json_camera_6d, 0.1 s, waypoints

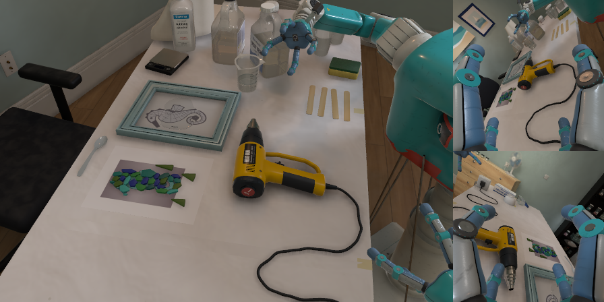R 154 -253 1045, -38 66 -65, -89 -7 45, 104, tips 0 -59 123, 59 0 124, 0 59 124, -59 0 124. L 300 148 655, -27 -56 79, 96 -18 20, 126, tips 0 73 123, 73 0 123, 0 -73 123, -73 0 123. Camera 778, -1 -72 -70
{"right": {"position": [0.154, -0.253, 1.045], "rotation": [-0.250, -0.745, -0.618, -0.890, -0.074, 0.449], "gripper": 0.104, "thumb": [0.000, -0.059, 0.123], "index": [0.059, 0.000, 0.124], "middle": [0.000, 0.059, 0.124], "ring": [-0.059, 0.000, 0.124]}, "left": {"position": [0.300, 0.148, 0.655], "rotation": [-0.028, -0.811, -0.584, 0.963, -0.178, 0.202], "gripper": 0.126, "thumb": [0.000, 0.073, 0.123], "index": [0.073, 0.000, 0.123], "middle": [0.000, -0.073, 0.123], "ring": [-0.073, 0.000, 0.123]}}

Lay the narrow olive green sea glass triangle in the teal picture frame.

{"right": {"position": [0.118, -0.231, 1.028], "rotation": [-0.306, -0.812, -0.497, -0.832, -0.026, 0.554], "gripper": 0.090, "thumb": [0.000, -0.054, 0.123], "index": [0.048, 0.000, 0.124], "middle": [0.000, 0.048, 0.124], "ring": [-0.048, 0.000, 0.124]}, "left": {"position": [0.300, 0.147, 0.655], "rotation": [-0.026, -0.812, -0.584, 0.963, -0.178, 0.203], "gripper": 0.126, "thumb": [0.000, 0.073, 0.123], "index": [0.073, 0.000, 0.123], "middle": [0.000, -0.073, 0.123], "ring": [-0.073, 0.000, 0.123]}}
